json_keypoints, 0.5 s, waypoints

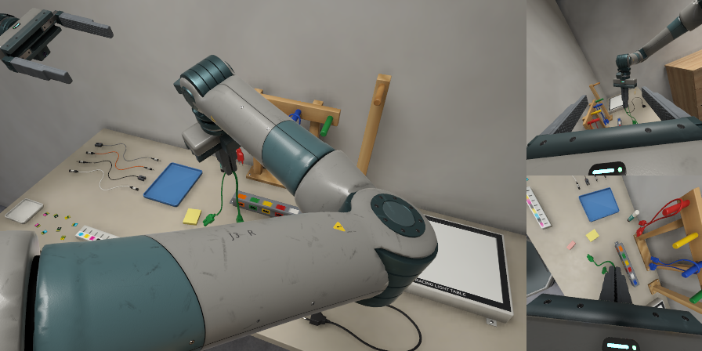R 629 -186 1052, 33 11 -94, 84 -49 24, 2. L 601 102 1263, 7 -100 -7, -96 -5 -26, 128. Camera 114 -499 1571, 67 30 -67, 41 -91 0
{"right": {"points": [589.2, -199.2, 1164.1, 619.3, -181.0, 1048.8, 638.0, -191.9, 1054.2]}, "left": {"points": [593.1, 221.7, 1271.8, 529.7, 98.9, 1244.1, 672.4, 105.7, 1282.7]}}

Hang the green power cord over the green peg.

{"right": {"points": [701.6, -340.9, 1230.1, 742.6, -334.7, 1117.0, 760.5, -338.8, 1125.1]}, "left": {"points": [593.3, 220.9, 1271.8, 529.9, 98.0, 1244.0, 672.6, 104.8, 1282.8]}}
